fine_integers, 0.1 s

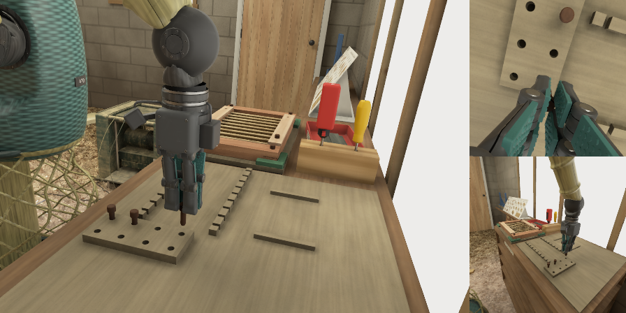R 606 -513 85, 0 1 -100, 21 98 1, 8. Base. Camera 693 -976 344, -3 93 -36, 100 6 7
60582,-51270,8525,3330,31225,117,761,0,0,0

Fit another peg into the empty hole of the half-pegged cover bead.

62053,-47537,11709,3312,31246,77,0,-21,3,0
